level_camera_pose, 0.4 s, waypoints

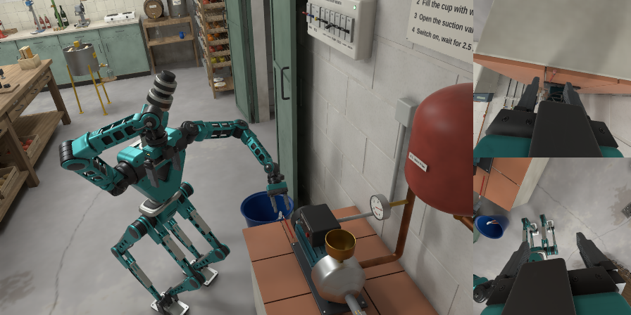R -297 629 938, 0 100 0, -56 0 -83, 94. L 106 1103 1273, 14 63 -77, 98 0 18, 50. Camera 1744, -5 53 85, 99 10 0
R426657485500600500444500417094 L526776568514563423598500518050

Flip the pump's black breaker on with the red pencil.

L527777566514562423598500518030
